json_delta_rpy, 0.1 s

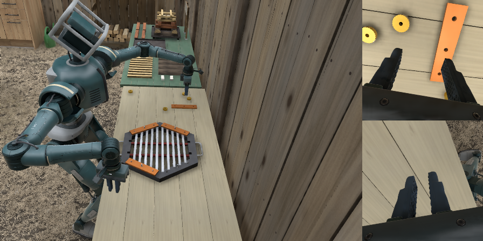R 365 -444 140, -1 0 -100, -100 -1 1, 18. L 489 463 92, 1 -1 -100, 17 -99 1, 56. Base. Camera 704 -1147 1037, -12 80 -59, 98 19 7

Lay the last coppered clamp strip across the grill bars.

{"base": {"forward": 6.3, "left": -15.2, "turn_left": 0.7}}
